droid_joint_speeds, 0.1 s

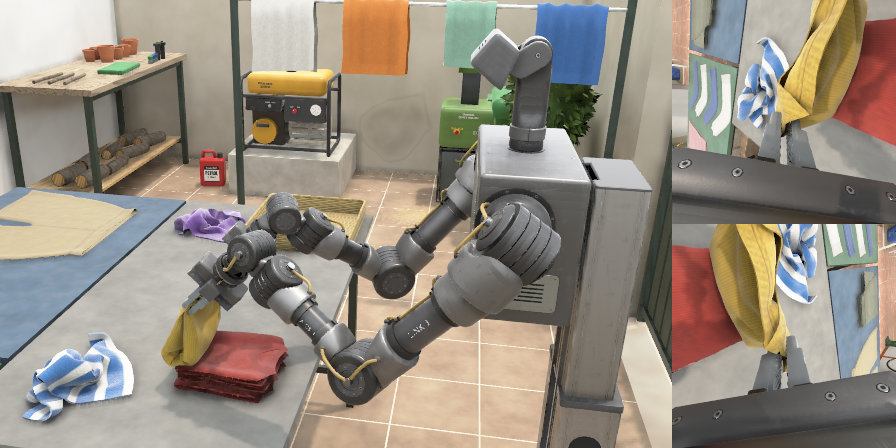R joints 34 -4 -22 97 -1 -86 -68, 680 -76 214, 69 14 -71, 72 0 69, 8. L joints 36 -5 -22 94 0 -85 -69, 691 72 212, 69 -14 -71, -72 0 -69, 8. Torso joints 797. Base. Camera 176 1323 923, 16 -92 -37, -98 -17 1

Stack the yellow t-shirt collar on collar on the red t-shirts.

[-0.10, 0.11, -0.14, 0.15, 0.04, 0.08, 0.08, 0.94, -0.11, 0.12, -0.16, 0.19, 0.05, 0.06, 0.10, 0.93, 0.000, 0.000, 0.000, 0.00]
